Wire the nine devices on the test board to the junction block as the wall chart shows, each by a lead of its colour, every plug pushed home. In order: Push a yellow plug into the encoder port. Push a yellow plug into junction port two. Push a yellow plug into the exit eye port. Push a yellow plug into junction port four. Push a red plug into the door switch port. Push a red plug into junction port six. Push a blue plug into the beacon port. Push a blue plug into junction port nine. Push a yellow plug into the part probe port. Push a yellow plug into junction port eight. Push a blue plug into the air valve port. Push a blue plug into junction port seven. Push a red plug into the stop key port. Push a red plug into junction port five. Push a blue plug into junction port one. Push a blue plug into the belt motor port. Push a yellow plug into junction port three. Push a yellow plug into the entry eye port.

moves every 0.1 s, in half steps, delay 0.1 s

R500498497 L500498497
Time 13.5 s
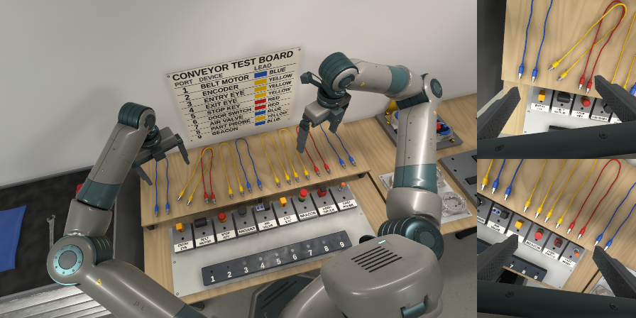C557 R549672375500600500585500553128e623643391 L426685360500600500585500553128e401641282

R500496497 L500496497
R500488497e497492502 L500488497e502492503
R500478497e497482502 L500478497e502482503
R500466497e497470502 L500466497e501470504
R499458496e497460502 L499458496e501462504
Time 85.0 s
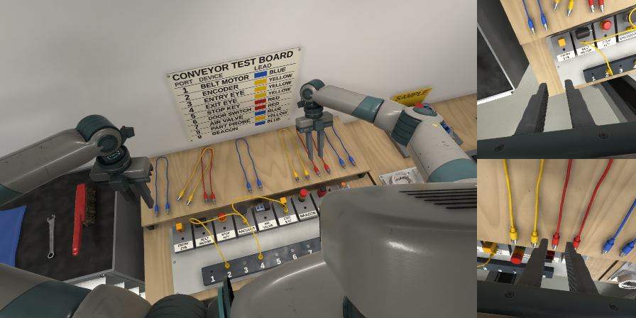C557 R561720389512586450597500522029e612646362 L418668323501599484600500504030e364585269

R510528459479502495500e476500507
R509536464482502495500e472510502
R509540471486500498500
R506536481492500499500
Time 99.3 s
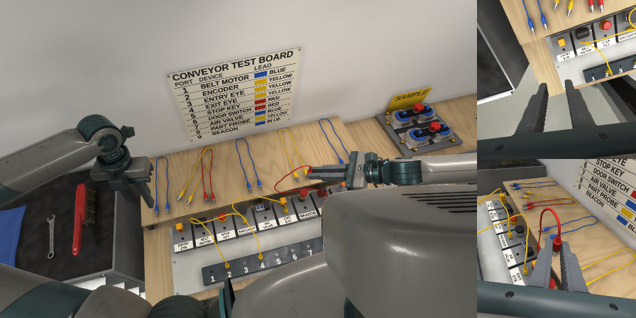C557 R543691354419548533538500592013e676632314 L418668323501599484600500504030e364585269

R477530453509514520500e492586454
R478532452511518519500e487590450
R475534447510520518500e483594448
R474540435509526516500e469612431
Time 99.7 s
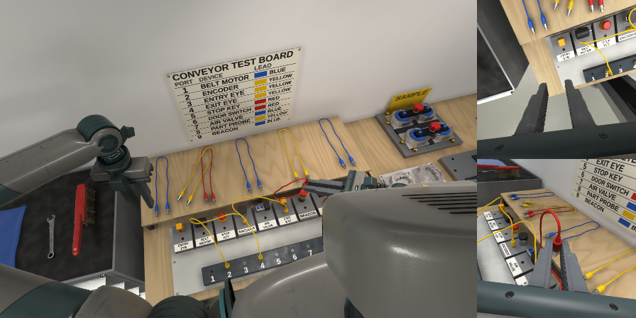C557 R539697345418536543547500588013e674647306 L418668323501599484600500504030e364585269

R471550423509534513500e458632415
R472556415506542508500e442644396
R474558411502548503500e426644383
R479564410498550497500e415636374
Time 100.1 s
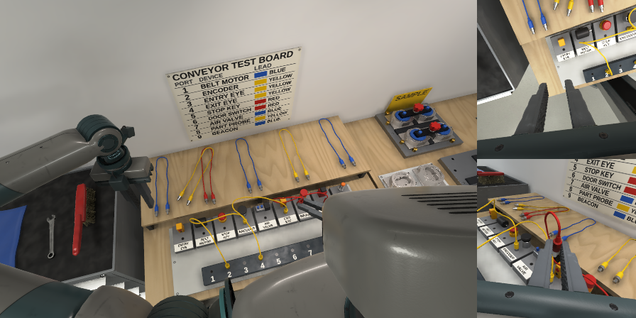C557 R534707332428530562565501576013e666670289 L418668323501599484600500504030e364585269

R481570413493550493500
R485576415489550491500
R487578422485548489500
R491580428482544488500
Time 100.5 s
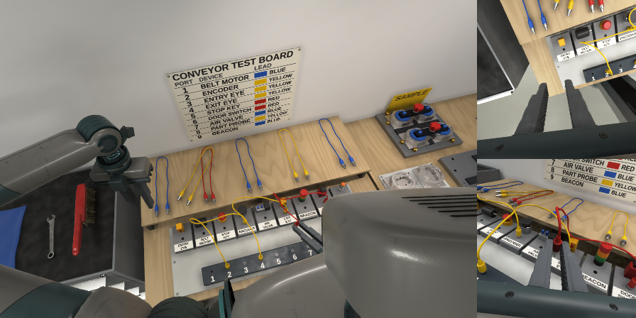C557 R531718319447535577583501556013e653686271 L418668323501599484600500504030e364585270

R494578436480540489500e407552399
R498570448481534491500e421538421
R500558458483528493500e434526441
R502536474
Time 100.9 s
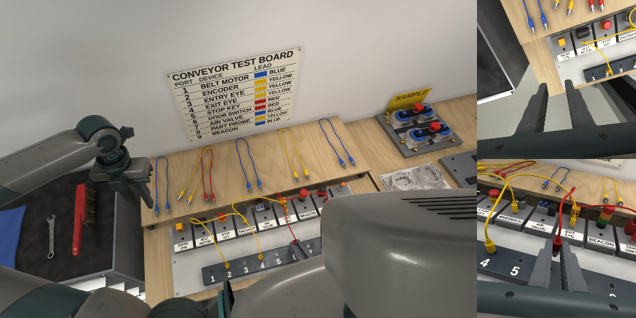C557 R529731308469547583594501535013e637697252 L418668323501599484600500504030e364585270

R502516486493508497500
hold
R502500499
hold
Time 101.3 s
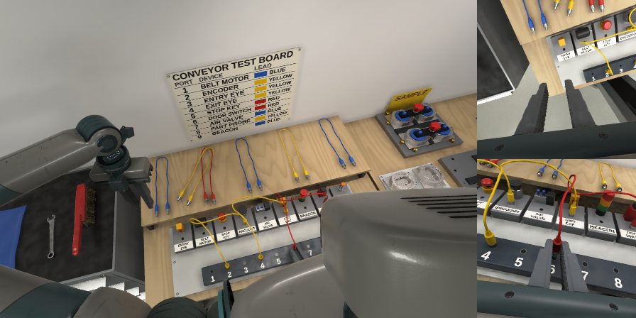C557 R529735306474551582596500529013e631698247 L418668323501599484600500504030e365585270

hold
hold
hold
R500500500
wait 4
R503502498
R503508498
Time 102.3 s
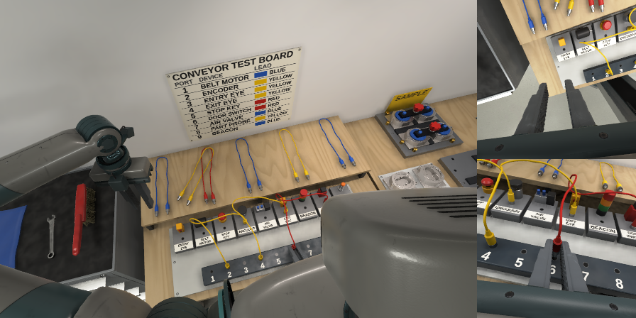C557 R529735306474551582596500530013e631699247 L418668323501599484600500504030e364585270

R506512498
R503514498
R503512498
R502512499
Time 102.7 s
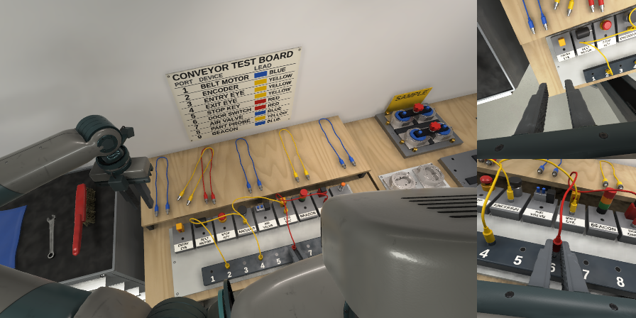C557 R529737306474551582596500530013e631698248 L418668323501599484600500504030e364585270

R503514498
R503516498
R502516499
R502518499
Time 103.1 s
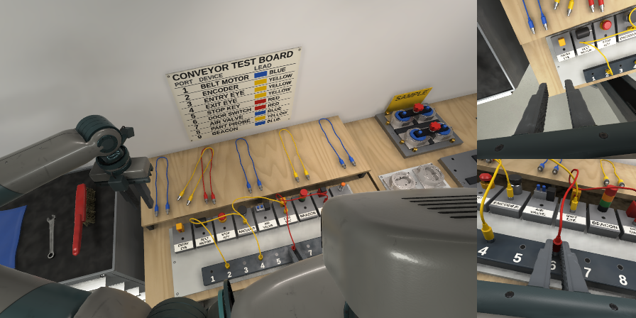C557 R529738306474550583596500530013e631698248 L418668323501599484600500504030e364585270

R502522499
R502518499
hold
R502512499
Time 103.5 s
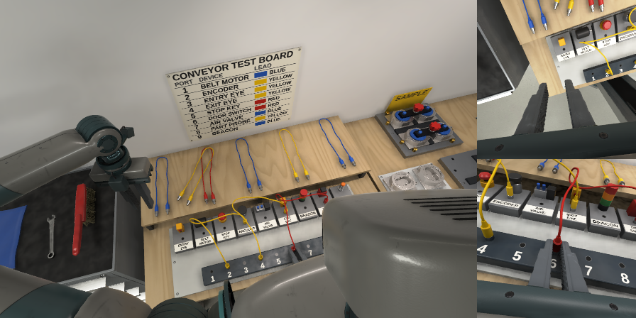C557 R529740306474548584596500529013e631698247 L418668322501599484600500504030e365585270

R502508499
R502502499
R502498499
R502496499
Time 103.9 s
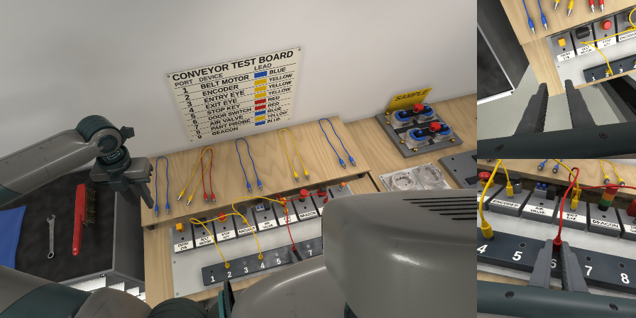C557 R529740306474549583596500529013e631699247 L418668323501599484600500504030e365585270

hold
hold
R503496498501500502515
R503496498501500502510
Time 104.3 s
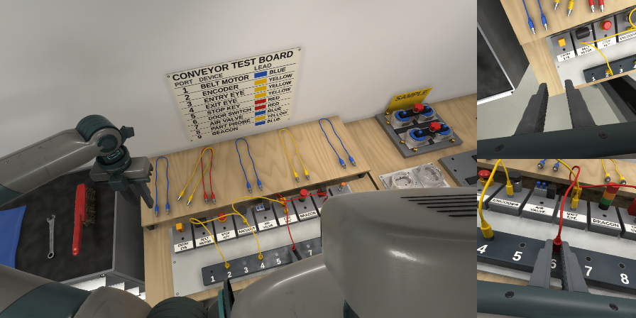C557 R529740306474551582596500530014e631699247 L418668323501599484600500504030e364585270

hold
R504478492503500500500
R506452484508498501500e511494492
R507434483510498503500e516492491
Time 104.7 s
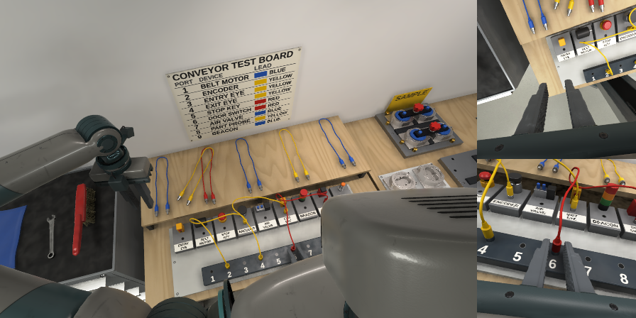C557 R529739306474550583596500530023e631698247 L418668323501599484600500504030e364585270

R508432490511498505506e517492496
R505434511511498505500e512494504
R506434533512498504500e509498516
R507438559511500502500e506504533
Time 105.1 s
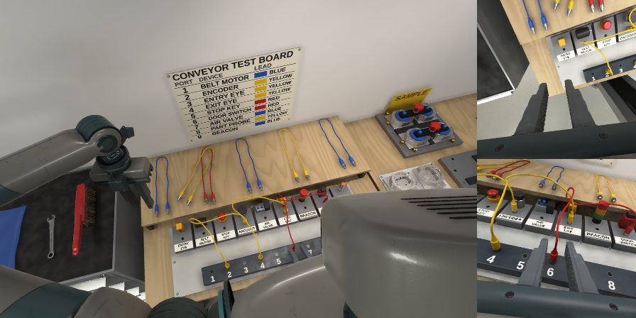C557 R530727304472545585595501531029e634697246 L418668323501599484600500504030e364585270

R509442579510502503500e503508547
R513452596e501508560
R517462608500504500500e500510573
R521474617493506497500e496510586
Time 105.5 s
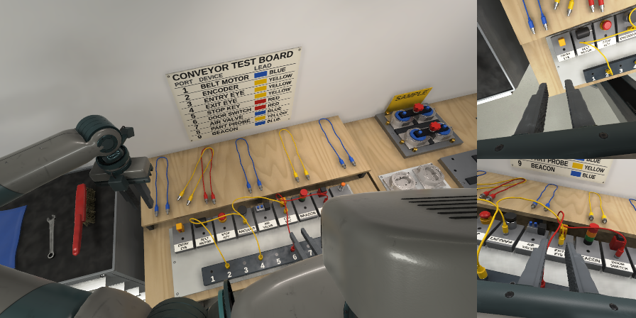C557 R531717317472540587595500531029e635698253 L418668323501599484600500504030e364585270

R524484622488506496500e492510596
R528494624481506494500e491506606
R533500624474508494500e490500615
R539502619467508491500e489492625
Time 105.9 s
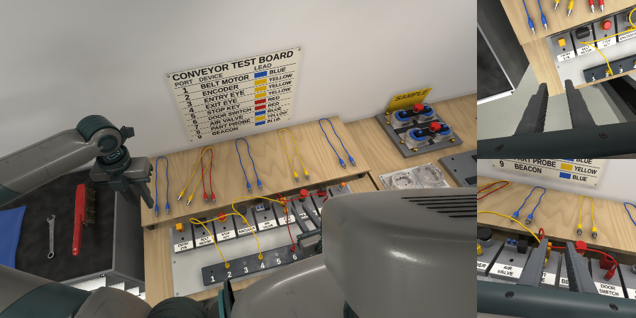C557 R536714341476548585596500527029e634699274 L418668323501599484600500504030e364585270

R544502616459508490500e491482633
R551504608452506487500e496472642
R557504602446504486500
R565506593442502487500
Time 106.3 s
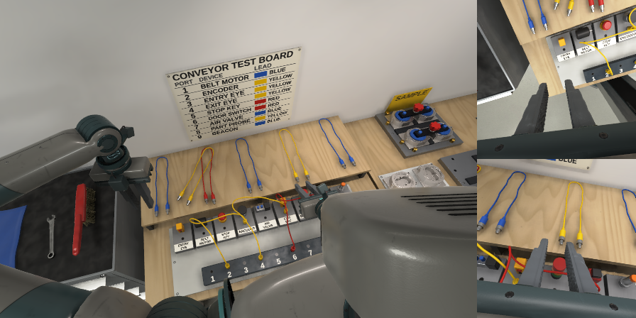C557 R542715359483565574597500523029e633697291 L418668323501599484600500504030e364585270

R570504586439502486500
R574506578438500487500
R575508572438500487500
R576510567438498487500e495438598
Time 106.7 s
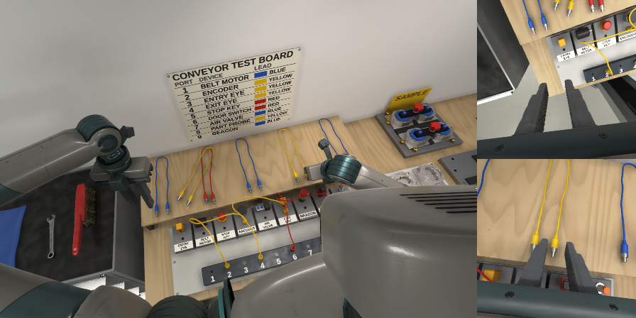C557 R554717376490588547598499522029e634688313 L418668323501599484600500504030e364585269

R576512559436498486500e498424602
R577510551438496485500e502410604
R576508547438496485500e496404603
R574506539439496486500e487408597
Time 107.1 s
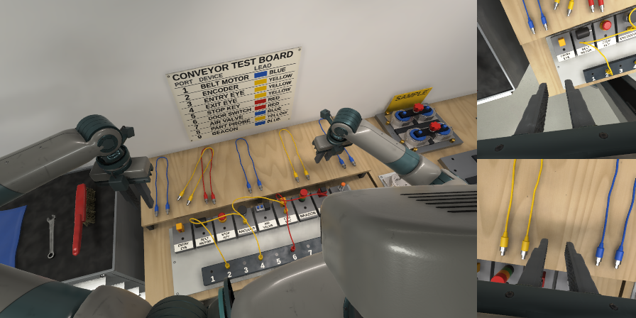C557 R569719388499600506597500524029e634671335 L418668323501599484600500504030e364585269

R570504534442498487500e474412592
R564500529446498486500e462418585
R559498525451498486500e450424579
R551496521458496488500e447436567
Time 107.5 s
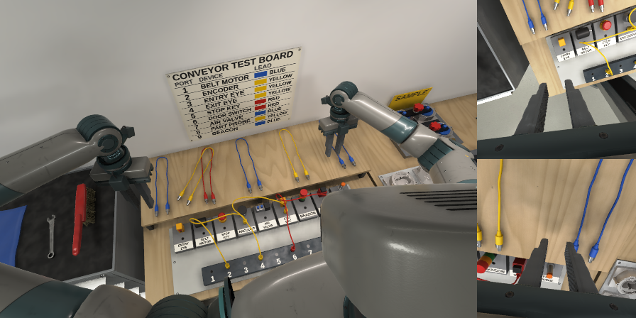C557 R579720394506596474597501526029e631659347 L418668323500599484600500504030e364585269

R542496515466496490500e447448554
R529496509478498493500e459466536
hold
hold
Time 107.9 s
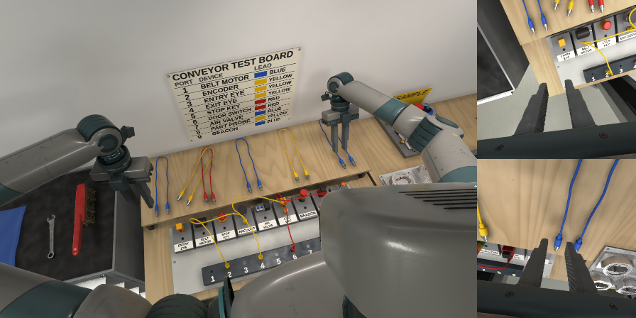C557 R587720397513587452596501527029e623649357 L418668323501599484600500504030e364585269

hold
hold
hold
hold
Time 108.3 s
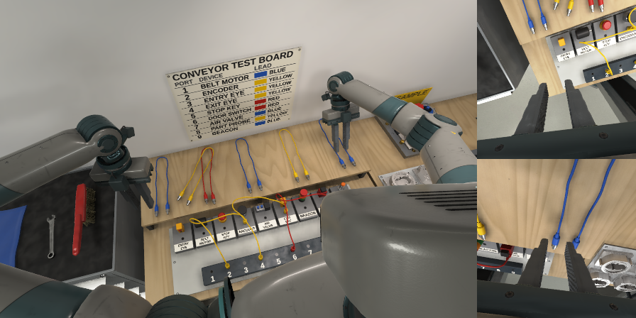C557 R587720398513587452596500527029e623649357 L418668323501599484600500504030e364585269

hold
R500498497
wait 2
R505506482493502497500e490496507
R508514470485504496500e486494508
R511522460479506495500e481494511
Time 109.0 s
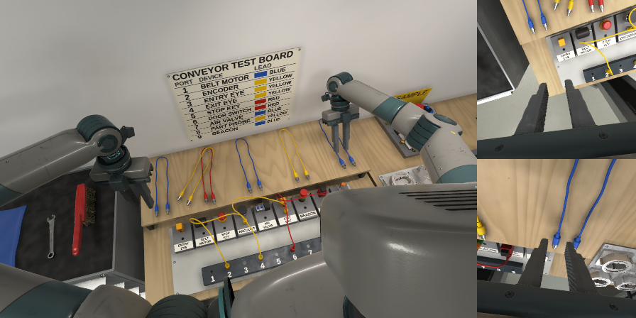C557 R588721396514586450596500527029e623649357 L418668323501599484600500504030e364585269

R512528458479506495500e480498509
R511536460481506494500e474500511
R510542469485504496500e470504509
R506536481e471506508
